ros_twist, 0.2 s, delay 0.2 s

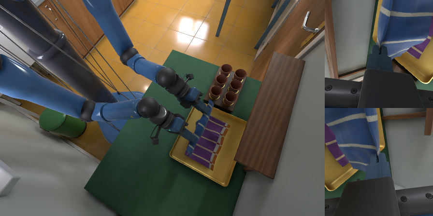R 660 -59 175, 81 1 -59, 59 0 81, 2. L 659 77 174, 81 0 -59, -59 -1 -81, 2. Base. Camera 656 -197 796, -25 30 -92, 87 48 -8

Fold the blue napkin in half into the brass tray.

right_twist: {linear: {x: 0.127, y: 0.008, z: -0.023}, angular: {x: -0.01, y: -0.31, z: 0.00}}
right_gripper: {position: 0.003}
left_twist: {linear: {x: 0.129, y: 0.006, z: -0.022}, angular: {x: -0.02, y: -0.31, z: 0.00}}
left_gripper: {position: 0.003}
cmd_vel: {linear: {x: 0.000, y: 0.000}, angular: {z: 0.00}}
